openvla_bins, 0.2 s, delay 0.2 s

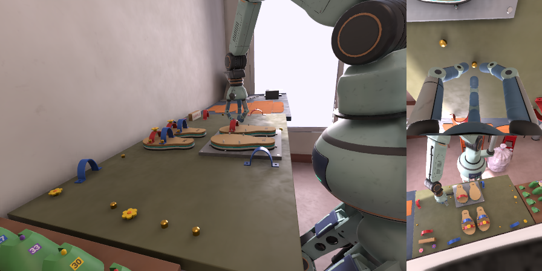R 160 -76 949, 9 95 29, -62 -17 76, 24, tips 0 -21 147, 17 10 146, -17 10 146. Base. Camera 254, -8 -95 -29

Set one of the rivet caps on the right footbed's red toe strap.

128 128 128 128 128 128 45 128 128 128 128 128 128 128 128 128 128 128 128
